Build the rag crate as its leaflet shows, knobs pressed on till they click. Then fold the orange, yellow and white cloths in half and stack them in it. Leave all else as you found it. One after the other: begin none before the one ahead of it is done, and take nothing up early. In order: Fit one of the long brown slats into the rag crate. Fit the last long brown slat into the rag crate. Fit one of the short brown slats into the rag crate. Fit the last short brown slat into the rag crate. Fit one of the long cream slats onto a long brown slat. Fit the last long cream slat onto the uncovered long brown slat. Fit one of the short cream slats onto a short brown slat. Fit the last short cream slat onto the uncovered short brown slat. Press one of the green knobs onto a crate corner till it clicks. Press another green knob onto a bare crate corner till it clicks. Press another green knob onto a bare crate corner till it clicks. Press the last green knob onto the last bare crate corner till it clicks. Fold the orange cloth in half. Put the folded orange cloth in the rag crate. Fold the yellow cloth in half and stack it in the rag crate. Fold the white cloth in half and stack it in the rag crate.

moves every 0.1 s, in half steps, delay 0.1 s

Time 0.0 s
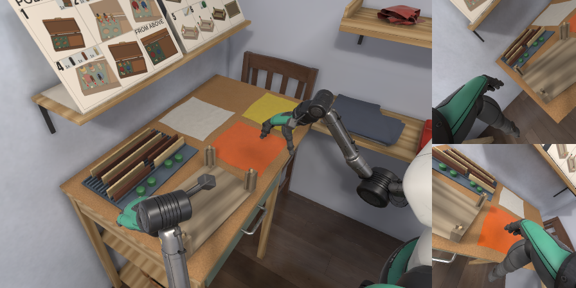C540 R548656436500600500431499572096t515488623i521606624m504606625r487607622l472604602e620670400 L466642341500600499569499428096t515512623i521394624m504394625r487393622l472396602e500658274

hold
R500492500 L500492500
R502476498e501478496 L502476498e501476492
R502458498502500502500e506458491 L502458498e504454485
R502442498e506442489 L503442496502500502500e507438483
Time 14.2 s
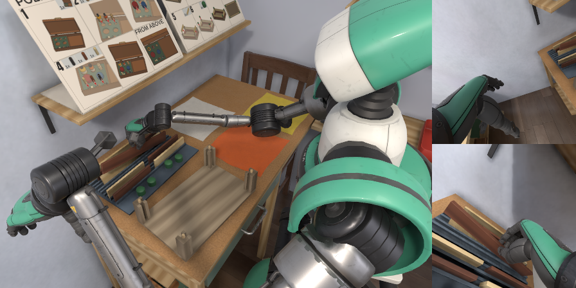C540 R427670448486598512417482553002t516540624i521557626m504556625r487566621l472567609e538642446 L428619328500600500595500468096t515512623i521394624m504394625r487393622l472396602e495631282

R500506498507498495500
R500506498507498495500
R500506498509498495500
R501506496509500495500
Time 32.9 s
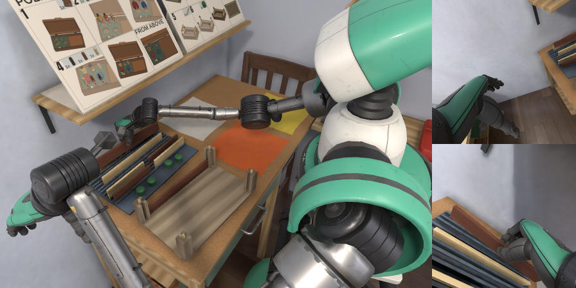C540 R418671454487599508417484554003t516540624i521558627m504557626r487562621l472563609e531635445 L428619328500600500595500468096t515512623i521394624m504394625r487393622l472396602e495631282

R543488470499496504500
R548484465499494506500
R555482460499494506500
R560478455499496504500
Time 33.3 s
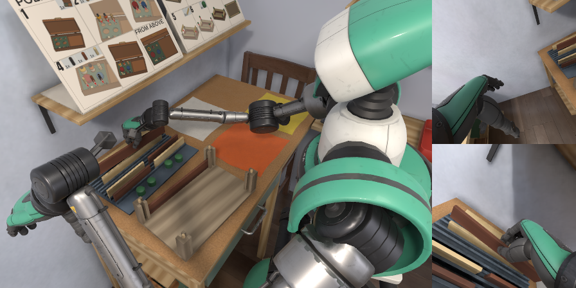C540 R427669447482598508416481551003t516540624i521558627m504557626r487562621l472563609e540643450 L428619328500600500595500468096t515512623i521394624m504394625r487393622l472396602e495631282

R565472450e538522514
R569466446e533518511
R571464447e527516508
R572464445500502498500
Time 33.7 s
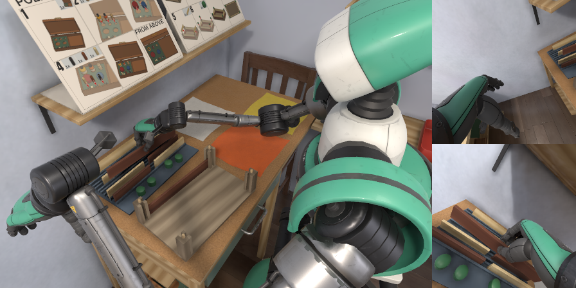C540 R440663437480598507416479550003t516540624i521558627m504557626r487562621l472563609e548647452 L428619328500600500595500468096t515512623i521394624m504394625r487393622l472396602e495631282

R572468443
R572474441
R574484441
R575490439
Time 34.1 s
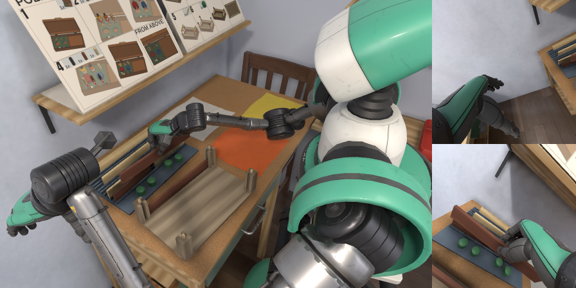C540 R455657426480598508416479551003t516540624i521558627m504557626r487562621l472563609e552651451 L428619328500600500595500468096t515512623i521394624m504394625r487393622l472396602e495631282

R575496439500502498500e520516489
R575498437e516516486
R575498437e517516484
R577500437e515518480
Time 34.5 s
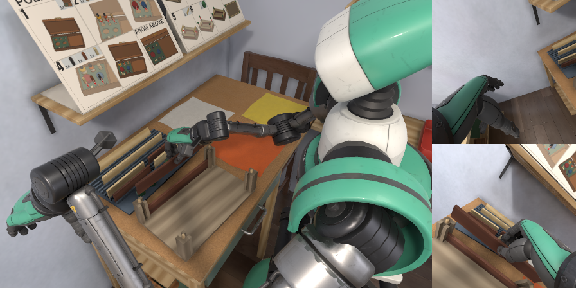C540 R470656413480598508417479551003t516540624i521558627m504557626r487562621l472563609e556655448 L428619328500600500595500468096t515512623i521394624m504394625r487393622l472396602e495631282

R575498439e512516478
R575502439500502498500e510518475
R570500442
R563500447e522526453
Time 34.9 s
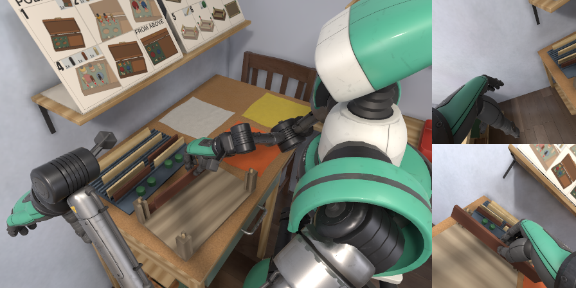C540 R485656401480598508417479552002t516540625i521558627m504556626r487562621l472563609e559658444 L428619328500600500595500468096t515512623i521394624m504394625r487393622l472396602e495631282

R554500454e541538432
R549504459e550538429
R542510466e540524452
R533514473e530514474
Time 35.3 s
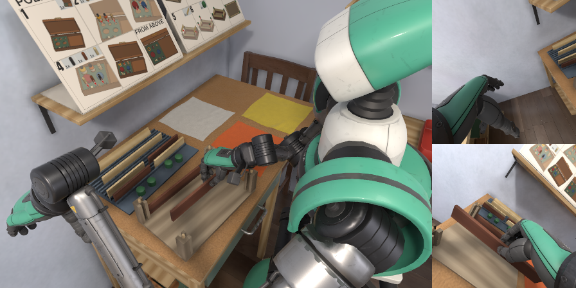C540 R496657392481598508417480552002t516540625i521558627m504556626r487562621l472563609e567664432 L428619328500600500595500468096t515512623i521394624m504394625r487393622l472396602e495631282

R524514479e520506489
R519514483e515504496
R514512488e510502500
R509508493e506502499
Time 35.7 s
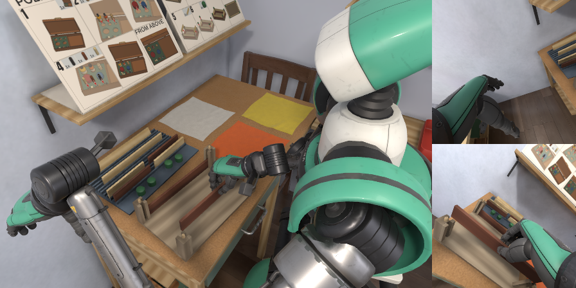C540 R501660388481598508417480552002t516540625i521558627m504556626r487562621l472563609e571665430 L428619328500600500595500468096t515512623i521394624m504394625r487393622l472396602e495630282

hold
hold
hold
R502500500
R502502500500500502500
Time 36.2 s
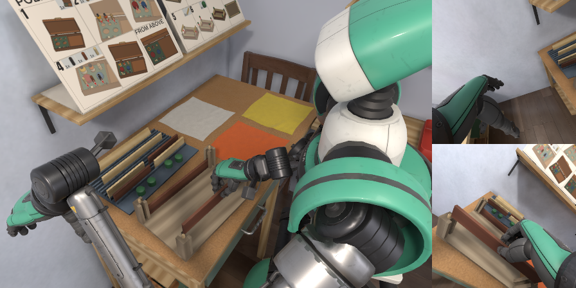C540 R502661388481598508417480552002t516540625i521558627m504556626r487562621l472563609e571666430 L428619328500600500595500468096t515512623i521394624m504394625r487393622l472396602e495630282

R504504503
R504506503500498502500
R504506503
R502504502
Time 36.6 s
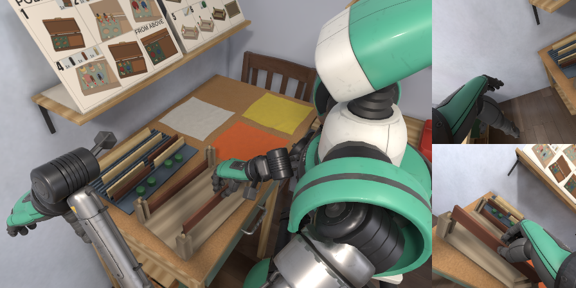C540 R503662388480598508417479552002t516540625i521558627m504556626r487562621l472563609e573666432 L428619328500600500595500468096t515512623i521394624m504394625r487393622l472396602e495630282

hold
hold
hold
R500500500502498500500
Re511504494
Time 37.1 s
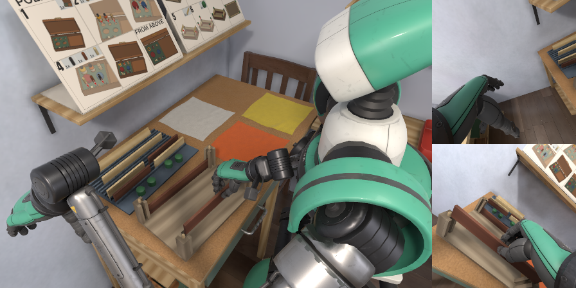C540 R503662388480598508417479551002t516540625i521558627m504556626r487562621l472563609e573666432 L428619328500600500595500468096t515512623i521394624m504394625r487393622l472396602e495630282

R502502502
R502502500e520506487
R500504500
R500506500
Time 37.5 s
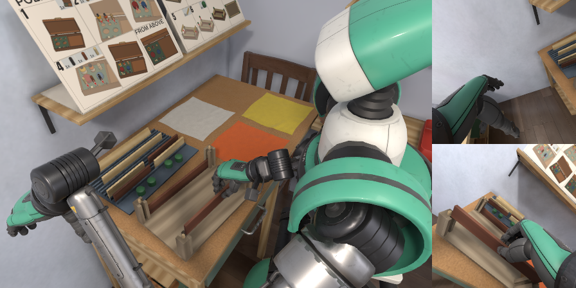C540 R503663388480598508416478550002t516540625i521558627m504556626r487562621l472563609e576666430 L428619328500600500595500468096t515512623i521394624m504394625r487393622l472396602e495630282

R500510500
R500510500
R500510500
R502508500
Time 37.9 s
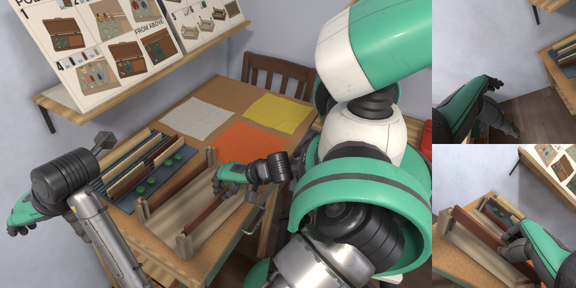C540 R503665388480598509417478551002t516540625i521558627m504556626r487562621l472563609e578666431 L428619328500600500595500468096t515512623i521394624m504394625r487393622l472396602e495630282

R502508500e511502498
R500506500e515504492
hold
hold
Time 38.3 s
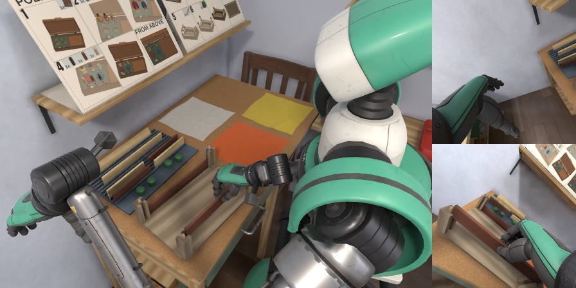C540 R503666388480598509416478551002t516540625i521558627m504556626r487562621l472563609e580667430 L428619328500600500595500468096t515512623i521394624m504394625r487393622l472396602e495631282

hold
R500500500
R502504500
R502506500
R500506500
R500508500e511502496
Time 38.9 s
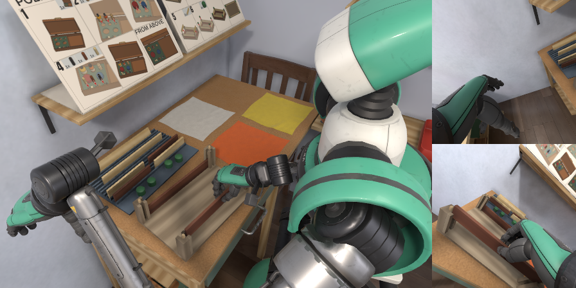C540 R503667388480598509417478551002t516540625i521558627m504556626r487562621l472563609e580667430 L428619328500600500595500468096t515512623i521394624m504394625r487393622l472396602e495631282

R500510500e518502491
R500512498e522502489
R500512500e520502491
R502516498e517502497
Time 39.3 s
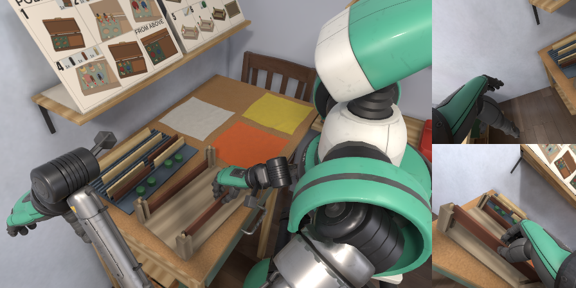C540 R503669388480598509417478551002t516540625i521558627m504556626r487562621l472563609e584667428 L428619328500600500595500468096t515512623i521394624m504394625r487393622l472396602e495630282

R502516500
R500518500
R500518500
R500520500
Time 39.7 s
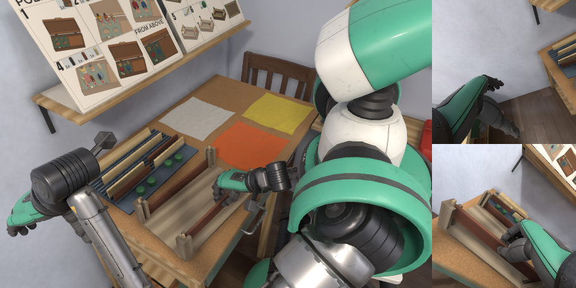C540 R503673388480598509416478551002t516540625i521558627m504556626r487562621l472563609e586667429 L428619328500600500595500468096t515512623i521394624m504394625r487393622l472396602e495631282

R502522500
R502522500
R500520500
R500516500
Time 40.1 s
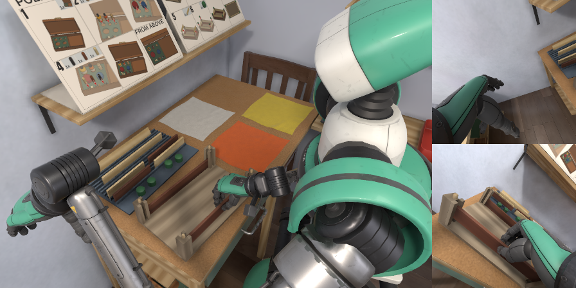C540 R503677388480598509417478551002t516540625i521558627m504556626r487562621l472563609e588667430 L428619328500600500595500468096t515512623i521394624m504394625r487393622l472396602e495631282

R500516500
R500514500
R500512500
R502510500
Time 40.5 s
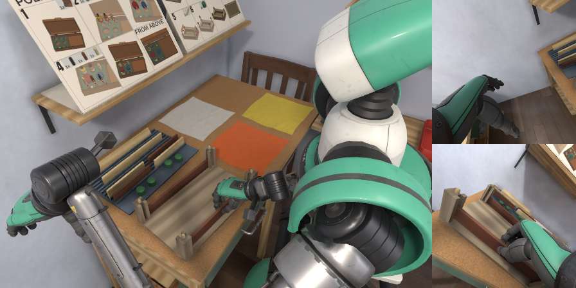C540 R503681388480598509417478551002t516540625i521558627m504556626r487562621l472563609e589667431 L428619328500600500595500468096t515512623i521394624m504394625r487393622l472396602e495631282

R502510500
R500508500
R500506500
hold
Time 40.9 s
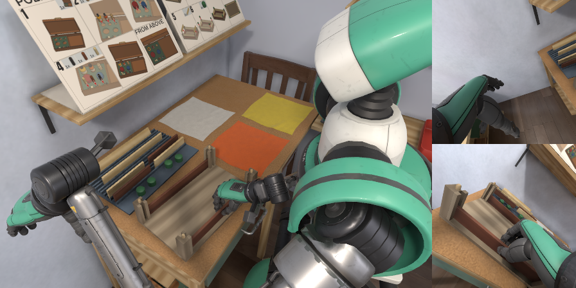C540 R503683388480598509417478551002t516540625i521558627m504556626r487562621l472563609e590667431 L428619328500600500595500468096t515512623i521394624m504394625r487393622l472396602e495631282

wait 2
R500500500t499502499i500494498m500499500
Rt499500500i500499500m500499500
Rt500499500i500501500m500501500r500501500l500501500
Ri500502500m500502500r500502500l500502500
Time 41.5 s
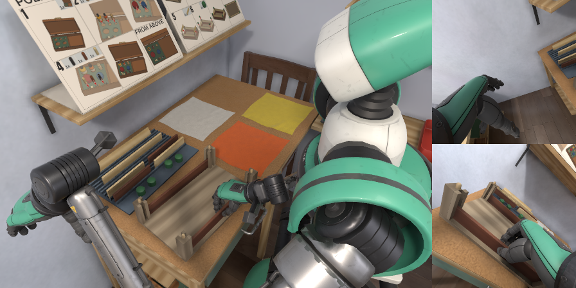C540 R503683388480598509417478551006t516538625i521559627m504557626r487562621l472564609e590667431 L428619328500600500595500468096t515512623i521394624m504394625r487393622l472396602e495631282

Rt500499499i500502499m500503499r500503500l500503500
Rt500498500i500503500m500503500r500504500l500504500
Rt499494499i500504499m500504499r500505500l500504500
Rt499495500i500502499m500502500r500503500l500502500
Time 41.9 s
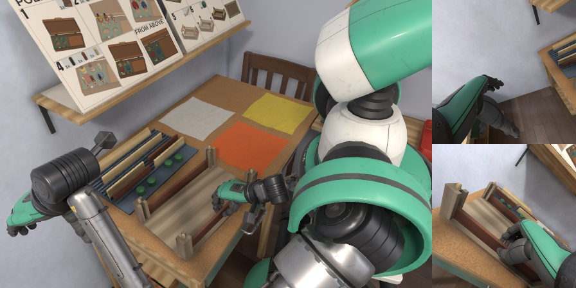C540 R503683388480598509417478551011t516535625i521563627m504561626r487566621l472568609e590667431 L428619328500600500595500468096t515512623i521394624m504394625r487393622l472396602e495631282

R500492500t499497500i500500499r500500501l500499500
R500484502i500498499m500499500r500497500l500497500
R498472502r500496500l501495500
R498464502r500495500
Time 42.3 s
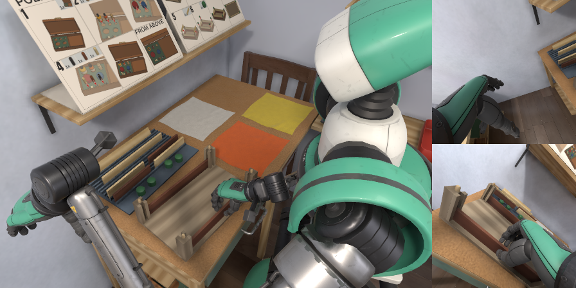C540 R503680388480598509417478551014t515532625i521562625m504561625r487565622l472566609e589667431 L428619328500600500595500468096t515512623i521394624m504394625r487393622l472396602e495631282

R493458507
R485456516e474500498
R473466532498502498500e469498505
R456478550499502494500
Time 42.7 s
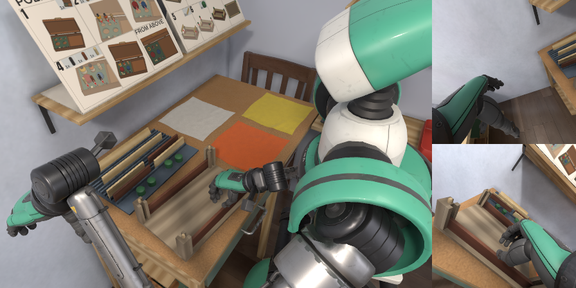C540 R500672392480598508417479551014t515532625i521561625m504561625r487562622l473563609e585667430 L428619328500600500595500468096t515512623i521394624m504394625r487393622l472396602e495631282

R441488567497502491500
R431490578497504491500
R428490582497504493500
R428488584497504493500
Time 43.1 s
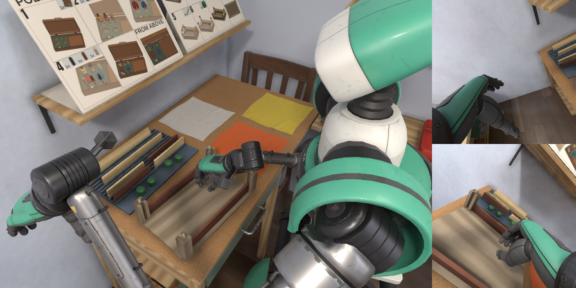C540 R487670406486599507417485553014t515532625i521561625m504561625r487562622l473563609e577666432 L428619328500600500595500468096t515512623i521394624m504394625r487393622l472396602e495631282

R428490584497502493500e450486524
R430492584499502492500e449482526
R434496587499502494500e455482527
R435500589499502496500e463482527
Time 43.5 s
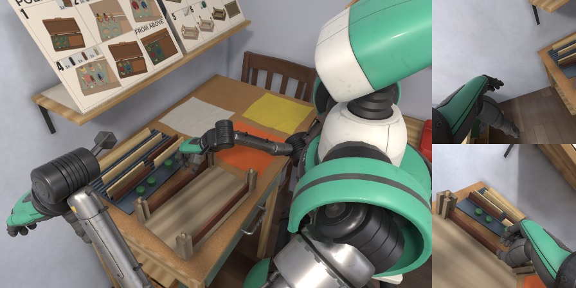C540 R472668423492600505417491555014t515532625i521561625m504561625r487562622l473563609e567663437 L428619328500600500595500468096t515512623i521394624m504394625r487393622l472396602e495630282

R439508591e469482529
R441510592500500500500
R445512590498500500500
R447512589
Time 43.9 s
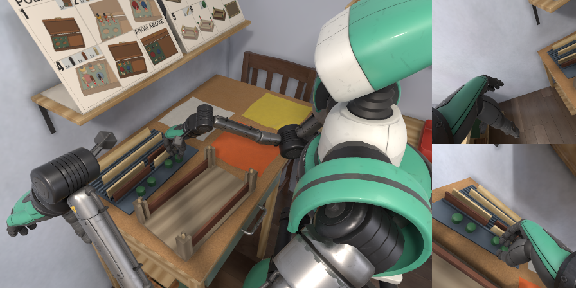C540 R460670442494600504417493555014t515532625i521561625m504561625r487562622l473563609e560659443 L428619328500600500595500468096t515512623i521394624m504394625r487393622l472396602e495631282

R451512579500502500500
R456512572
R462514561500500500500
R470518550
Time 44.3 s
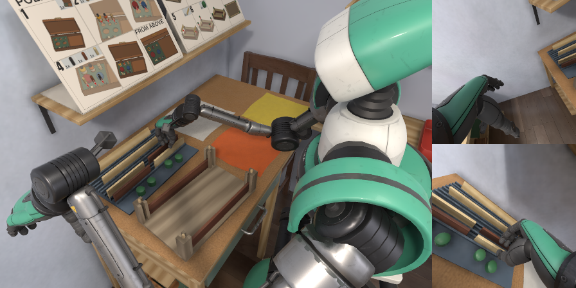C540 R451673457495600503417494555014t515532625i521561625m504561625r487562622l473563609e554655447 L428619328500600500595500468096t515512623i521394624m504394625r487393622l472396602e495631282

R476520537
R481522527
R487516520
R492512513
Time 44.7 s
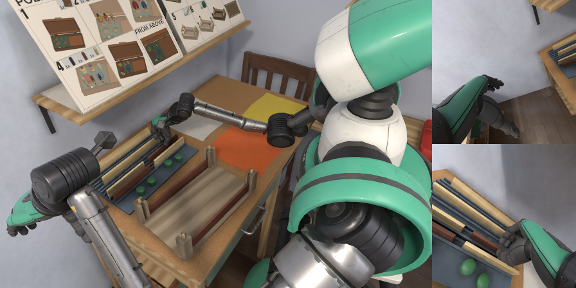C540 R447677463495600503417494555014t515532625i521561625m504561625r487562622l473563609e552653448 L428619328500600500595500468096t515512623i521394624m504394625r487393622l472396602e495631282

hold
R500502502
hold
hold
R500504500
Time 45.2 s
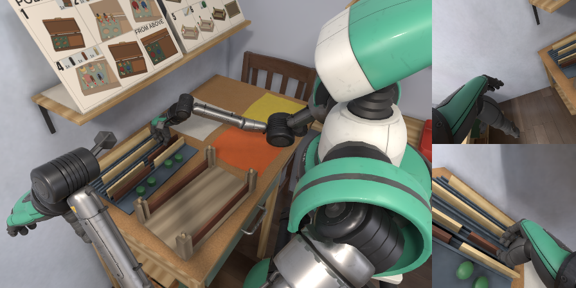C540 R446677464495600503417494555014t515532625i521561625m504561625r487562622l473563609e552653448 L428619328500600500595500468096t515512623i521394624m504394625r487393622l472396602e495631282

R500508500
R502514500
R502516502
R502516502
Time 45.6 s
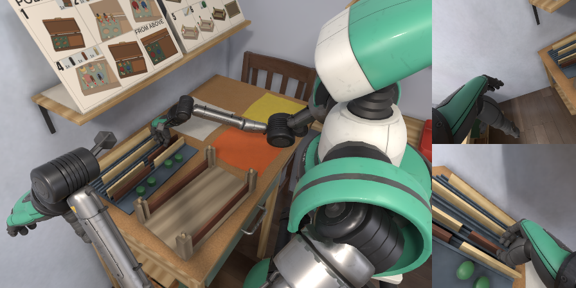C540 R446680464495600503417494555014t515532625i521561625m504561625r487562622l473563609e553653447 L428619328500600500595500468096t515512623i521394624m504394625r487393622l472396602e495631282

R502516500
R500516500
R500514500
R500508500
